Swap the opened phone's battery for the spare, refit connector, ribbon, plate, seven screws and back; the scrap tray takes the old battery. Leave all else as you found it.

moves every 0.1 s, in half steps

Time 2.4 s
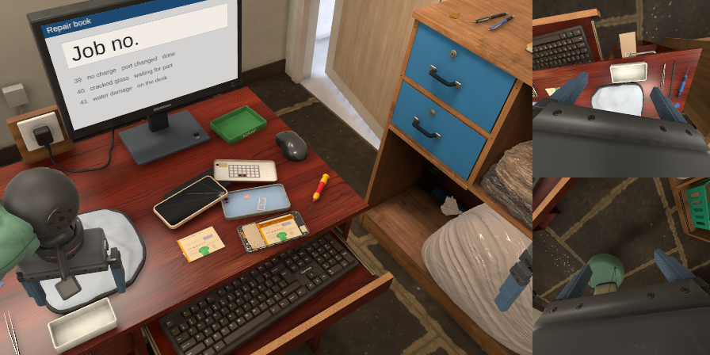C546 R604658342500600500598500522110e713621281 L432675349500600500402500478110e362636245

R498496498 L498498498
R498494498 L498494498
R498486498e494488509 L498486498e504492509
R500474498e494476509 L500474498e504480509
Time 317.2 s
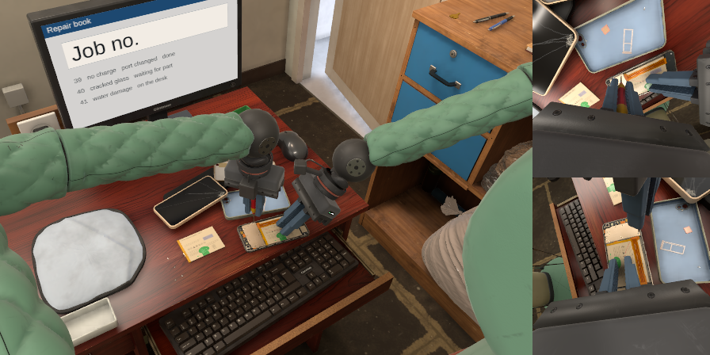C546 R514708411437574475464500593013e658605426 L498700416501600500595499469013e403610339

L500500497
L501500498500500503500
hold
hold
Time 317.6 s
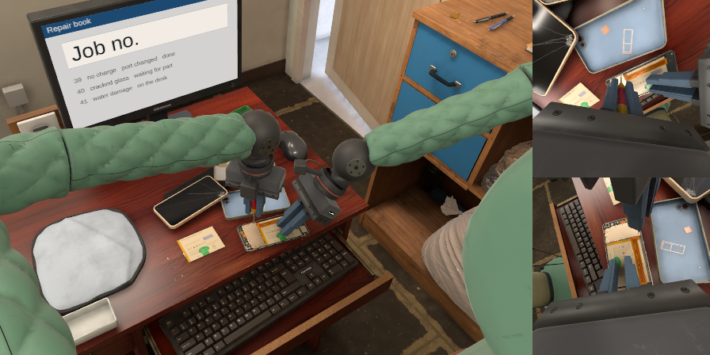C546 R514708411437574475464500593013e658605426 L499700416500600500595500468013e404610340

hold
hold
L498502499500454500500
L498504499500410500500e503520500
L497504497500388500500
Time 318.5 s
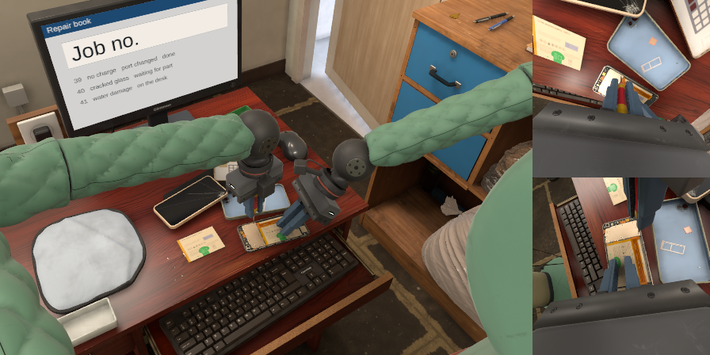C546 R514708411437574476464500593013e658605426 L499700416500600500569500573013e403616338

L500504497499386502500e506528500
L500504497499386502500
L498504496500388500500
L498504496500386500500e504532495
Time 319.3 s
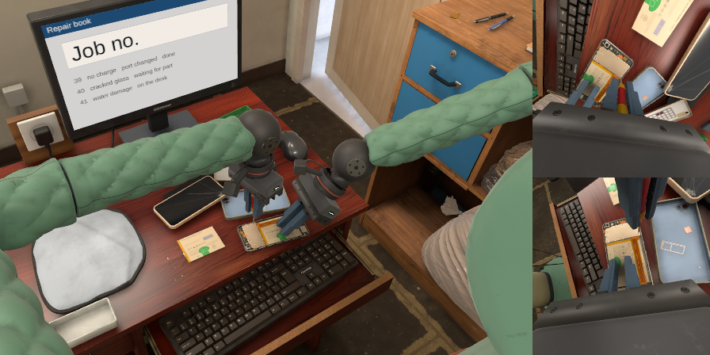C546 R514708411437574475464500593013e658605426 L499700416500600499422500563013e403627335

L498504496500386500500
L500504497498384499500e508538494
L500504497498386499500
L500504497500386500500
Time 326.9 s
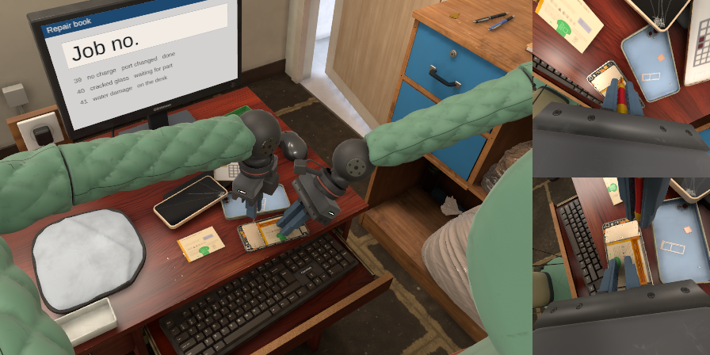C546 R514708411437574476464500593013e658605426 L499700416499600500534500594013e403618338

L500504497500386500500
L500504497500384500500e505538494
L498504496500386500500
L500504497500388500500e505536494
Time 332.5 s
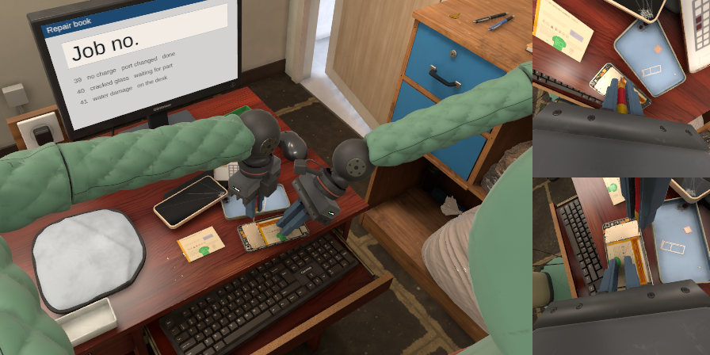C546 R514708411437574476464500593013e658605426 L499700416500600500553500585013e403618338

L500504497500386500500
L500504497500386500500
L500504497500386500500
L500504497500388500500e507536495
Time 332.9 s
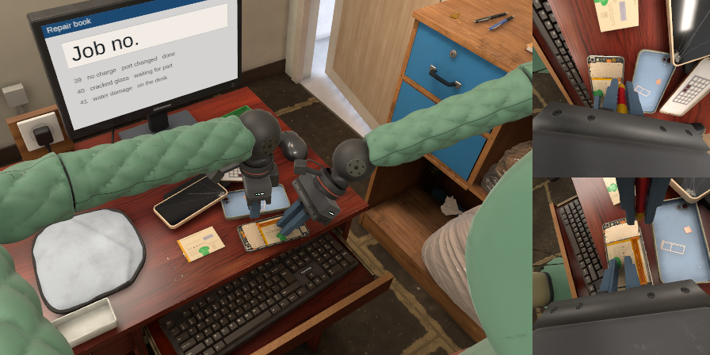C546 R514708411437574476464500593013e658605426 L499700416499600500483500598013e403623336

L500504497500388500500
L500504497500386500500e505534494
L500504497501386498500
L500504497500388497500
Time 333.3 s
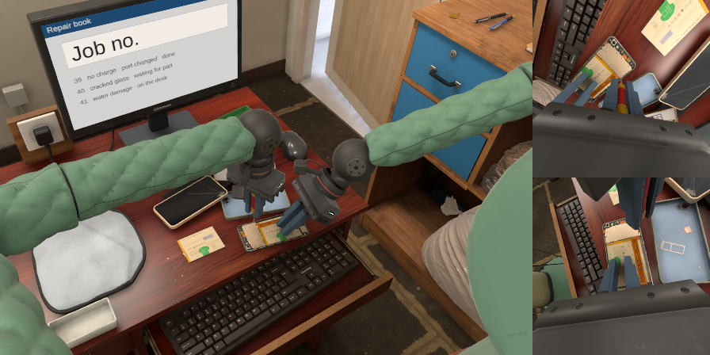C546 R514708411437574476464500593013e658605426 L499700416499600499412500547013e404629335

L498504499498384499500e507540492
L500504497500384500500
L500504497500388500500
L500504497500386500500e509542489
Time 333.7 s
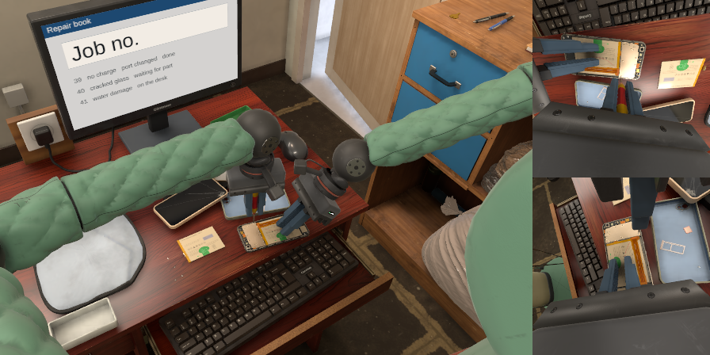C546 R514708411437574476464500593013e658605426 L499700416500600499403500477013e404636333

L498504499498384499500
L500504497500384500500
L500504497500388500500e513546491
L500498497500430500500
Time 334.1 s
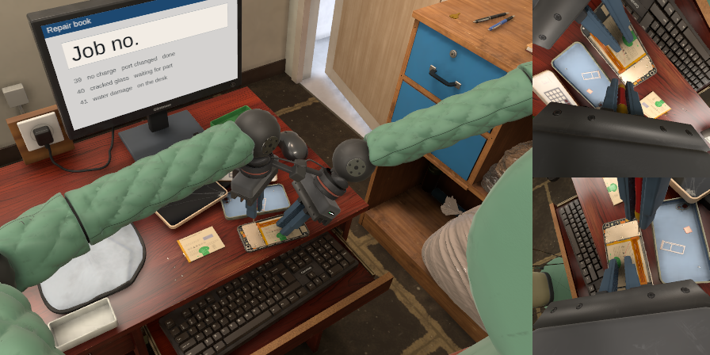C546 R514708411437574476464500593013e658605426 L499700416500600499452500412013e406644330

L498494499500480500500
L498492499500542500500
L500492497501590498500e495468512
L498496496501610498500e494462513
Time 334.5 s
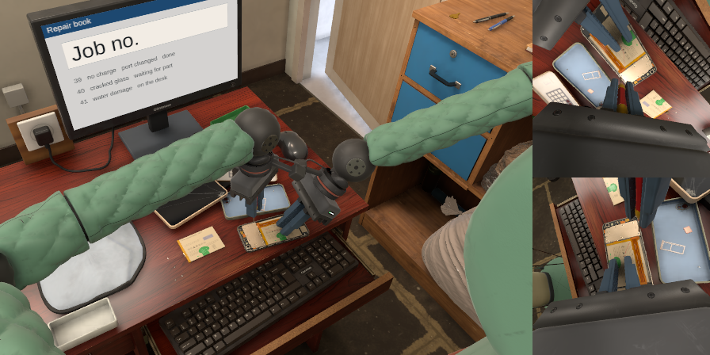C546 R514708411437574475464500593013e658605426 L499699416501600499450500414013e405642331

L498498496500612500500
L498496499500612500500
L498496499500612500500e501468514
L500498497500612500500
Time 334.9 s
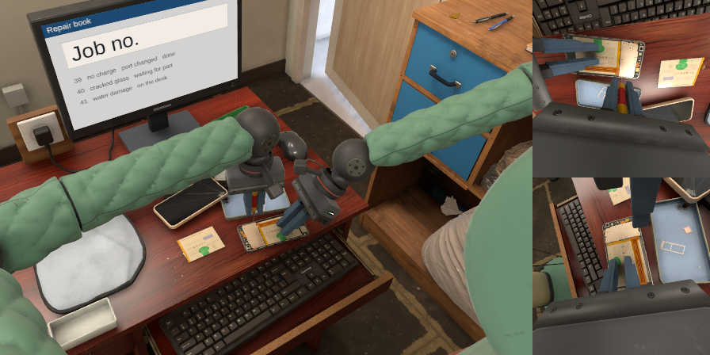C546 R514708411437574475464500593013e658605426 L499699416500600499401500487013e404634333

L498496499501614498500e501466514
L500498497501614498500
L498496499500612500500
L500498497500614500500
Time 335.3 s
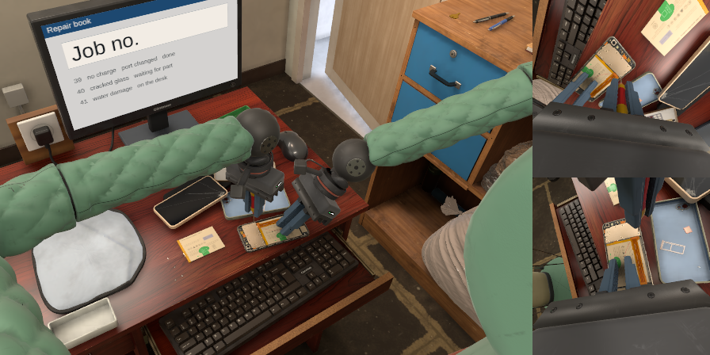C546 R514708411437574475464500593013e658605426 L498699416500600500417501556013e403628335

L498496499500614500500e504474511
L498498499501610498500
L498496499501610498500e504474511
L500498497502610501500
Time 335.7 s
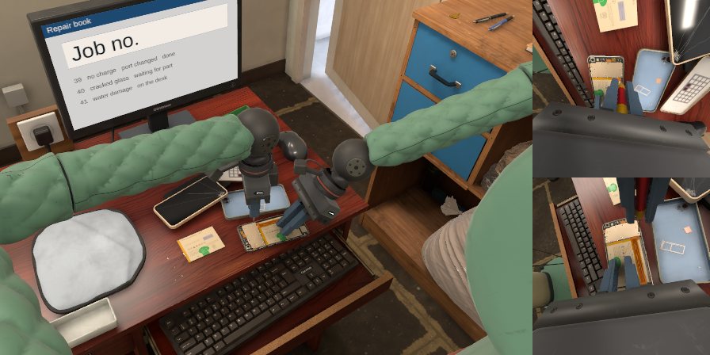C546 R514708411437574475464500593013e658605426 L498699416500600499484501599013e403622336

L501496498503614500500
L500498497501614498500
L498496499501614498500e505478510
L500496500500614500500
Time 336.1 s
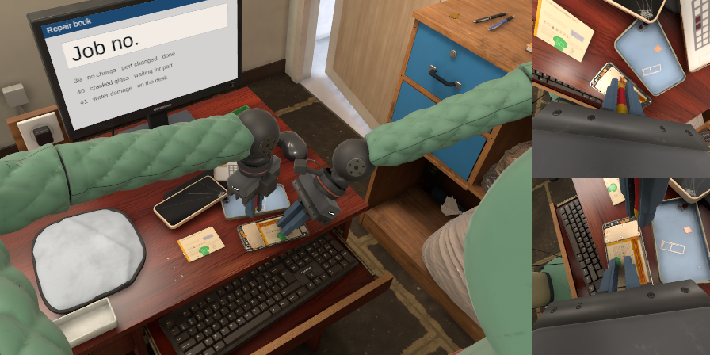C546 R514708411437574475464500593013e658605426 L498699416501600500569499572013e403617337

L501496498502612501500
L500498497501612498500
L500498497501612498500e505484507
L498498499501606498500
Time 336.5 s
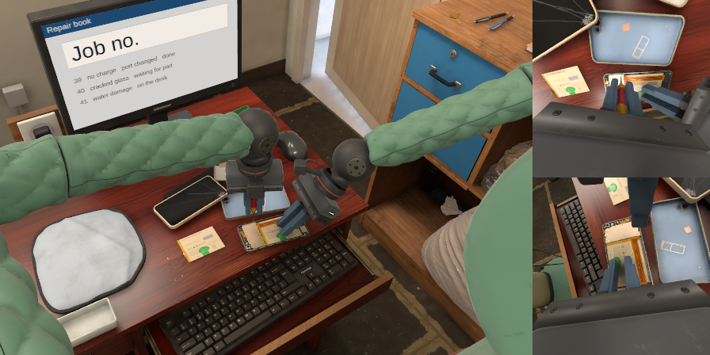C546 R514708411437574475464500593013e658605426 L498699416501600500600499499013e403612338

L501498498502568501500
L500500497500526500500
L500500497
L500500497500500500500
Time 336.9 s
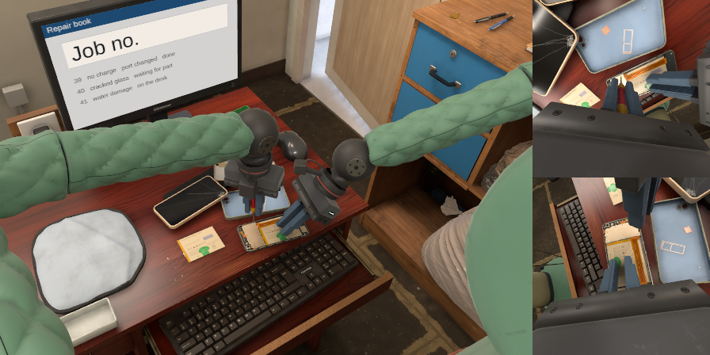C546 R514708411437574475464500593013e658605426 L498699416501600500595499468013e403611339

L500500497
L500500497500500503500
hold
hold
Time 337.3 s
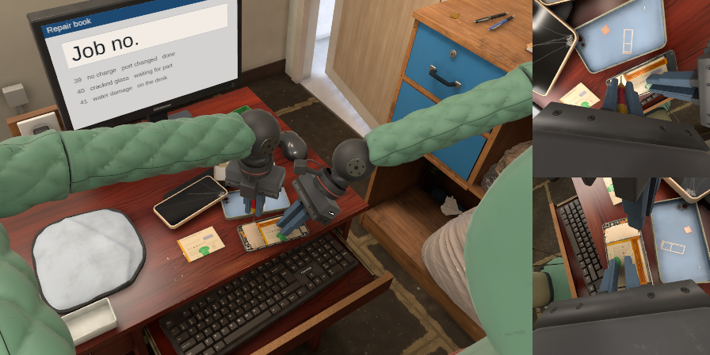C546 R514708411437574475464500593013e658605426 L499700416500600500595500468013e404611340

hold
L498496499501500498500
L498494499500500497500
hold
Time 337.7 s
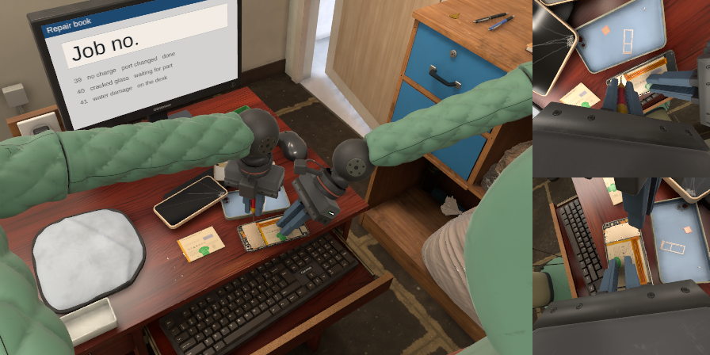C546 R514708411437574475464500593013e658605426 L498699416501600500595499468013e403611339

hold
L501500498502500501500
hold
L500500497
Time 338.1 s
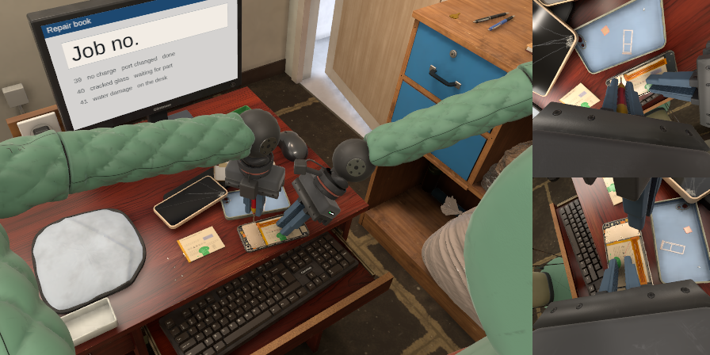C546 R514708411437574475464500593013e658605426 L499700416500600500595500468013e404611339

hold
hold
L500500497
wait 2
L500496497
L500494497
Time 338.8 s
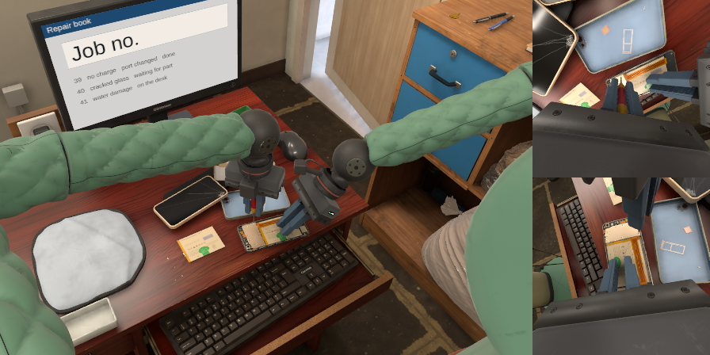C546 R514708411437574475464500593013e658605426 L499700416500600500595500468013e403611339

hold
hold
L500500497
hold
L500500497
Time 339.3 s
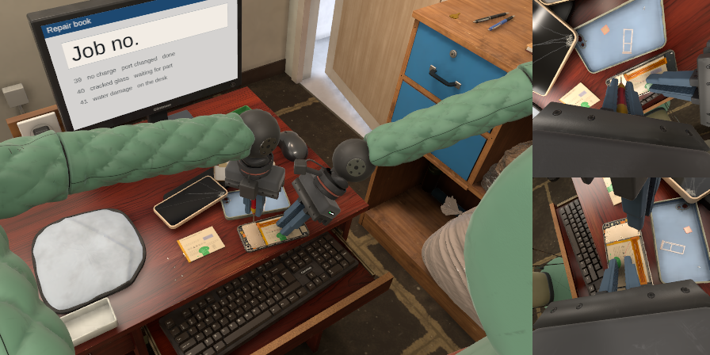C546 R514708411437574475464500593013e658605426 L499700416501600500595500468013e403611339

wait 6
L500500500
hold
hold
L500502497500454500500
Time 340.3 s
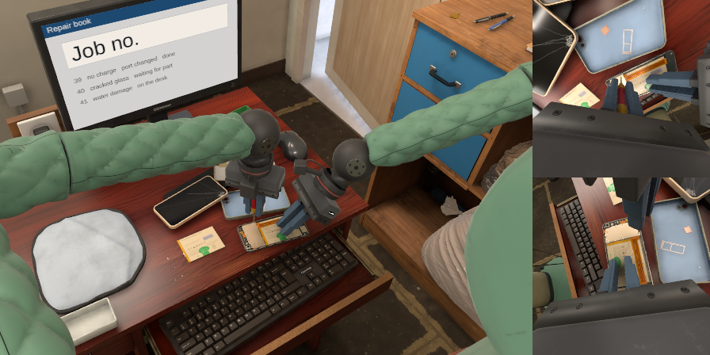C546 R514708411437574476464500593013e658605426 L499700416500600500595500468013e404611339

L498504499500408500500e504522501
L498504499500388500500
L498504499500388500500
L498506499500388500500e504528498
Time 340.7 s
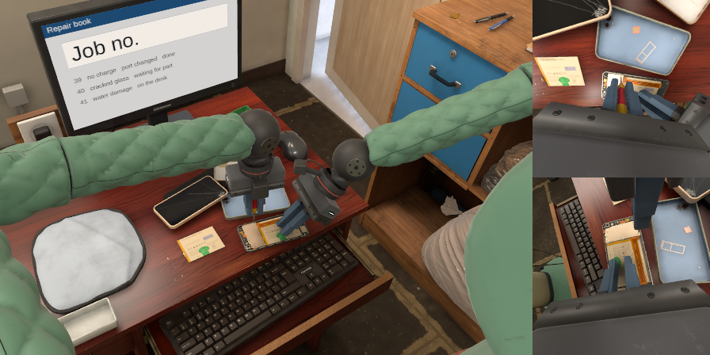C546 R514708411437574476464500593013e658605426 L499700416500600500596500529013e403615339

L500506497500386500500
L500504497502384501500
L500506497500388500500
L498506499500386500500e504534495
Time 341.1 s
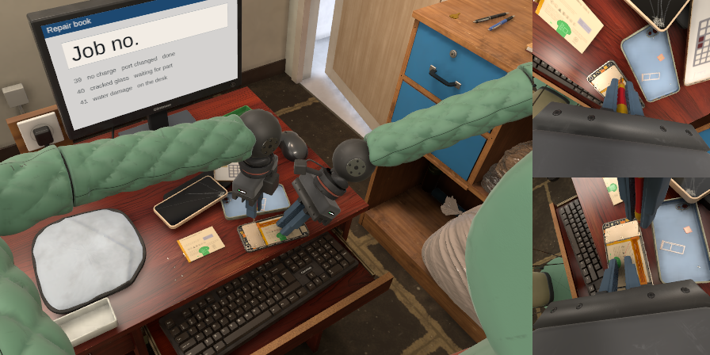C546 R514708411437574476464500593013e658605426 L499700416499600500535500594013e403620337

L500506497500386500500
L500506497500386500500
L500506497501388498500e505536494
L500506497501384498500
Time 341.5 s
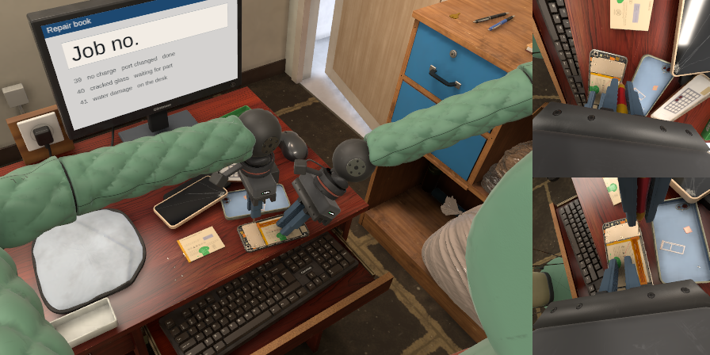C546 R514708411437574476464500593013e658605426 L499700416499600499455500589013e403625336

L500506497500386500500
L500506497500386500500e508540494
L500506497501388498500
L500506497501388498500
